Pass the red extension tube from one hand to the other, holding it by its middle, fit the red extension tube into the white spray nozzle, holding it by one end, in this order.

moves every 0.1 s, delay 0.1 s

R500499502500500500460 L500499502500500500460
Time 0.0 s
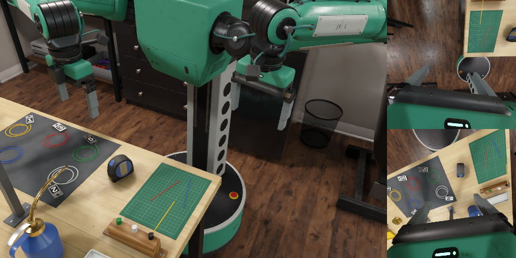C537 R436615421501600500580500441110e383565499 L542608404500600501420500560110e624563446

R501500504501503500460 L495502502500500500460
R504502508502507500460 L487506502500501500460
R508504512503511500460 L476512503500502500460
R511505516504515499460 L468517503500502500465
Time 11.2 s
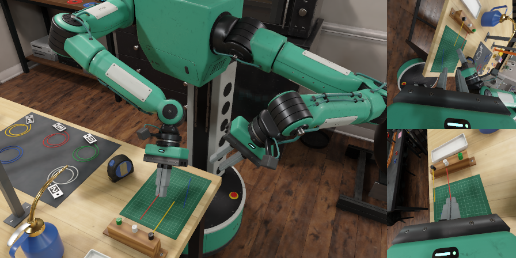C537 R487665394491574433412526541001e417590475 L520637397437577511424436513020e628617443

R498499498
R500499500
L500499502
hold
hold
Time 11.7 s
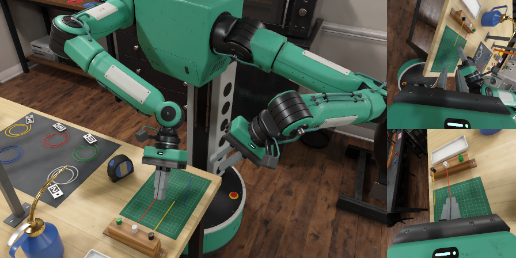C537 R486665393491574433412526540001e417590475 L520637397437577511424436513020e628617443

R499499499
R498499497
R499499497
R500499499
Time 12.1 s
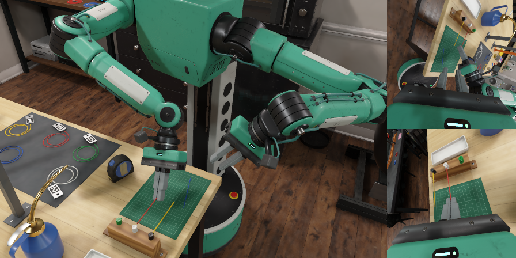C537 R486665391491574433412526541001e417590475 L520637397437577511424436513020e628617443

hold
hold
R499499500
R498499499
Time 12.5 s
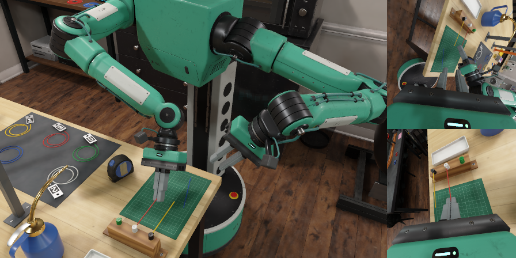C537 R486665391491574433412526541001e417590474 L520637397437577511424436513020e628617443

R498499499
R498499499
R498499498
R497499496
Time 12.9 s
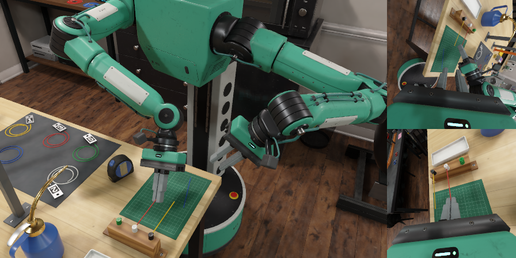C537 R486665390491574433412526540001e417591474 L520637397437577511424436513020e628617443

R497499495
R497499495
hold
hold
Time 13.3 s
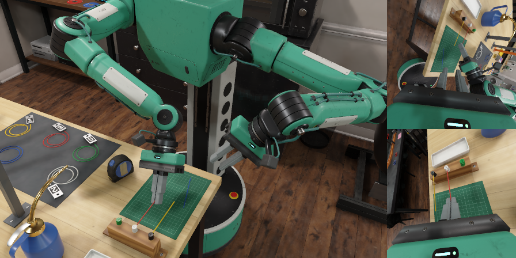C537 R485665389491574433412526541001e417591474 L520637397437577511424436513020e628617443

hold
R499499500500500500521
hold
R499499501
hold
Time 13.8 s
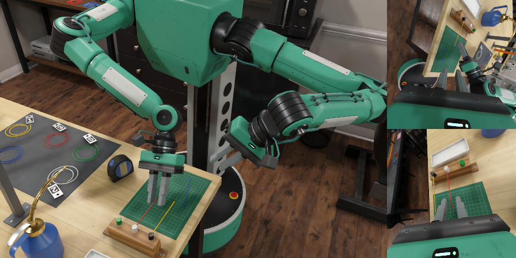C537 R485665389491574433412526541022e417591474 L520637397437577511424436513020e628617443

R500497503
R501492507
R501485512
R502476518
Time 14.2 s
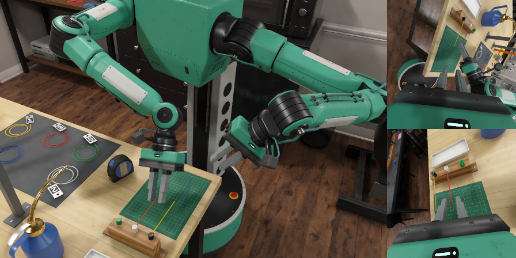C537 R485661392491574433412526541022e416589475 L520637397437577511424436513020e628617443

R502470522
R502469523e494477505
R502473521
R502478516
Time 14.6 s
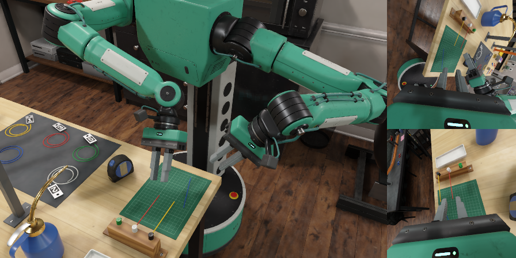C537 R486650400491574433412526540022e413580477 L520637397437577511424436513020e628617443

R501485511
R500491507
R500497503
hold
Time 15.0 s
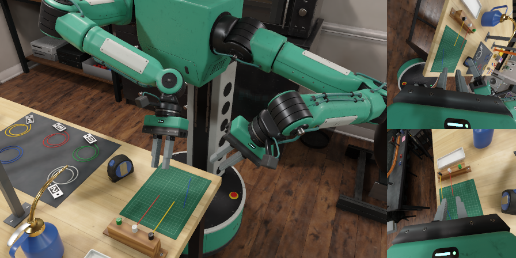C537 R487647402491574433412526541022e412577478 L520637397437577511424436513020e628617443

hold
hold
hold
hold
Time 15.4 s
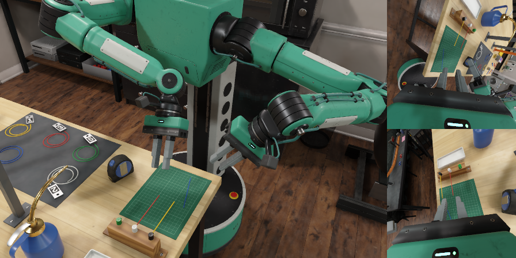C537 R487647402491574433412526541022e412577478 L520637397437577511424436513020e628617443

hold
hold
hold
hold
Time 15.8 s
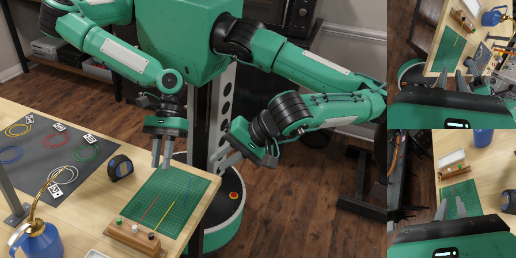C537 R487647402491574433412526541022e412577478 L520637397437577511424436513020e628617443

done
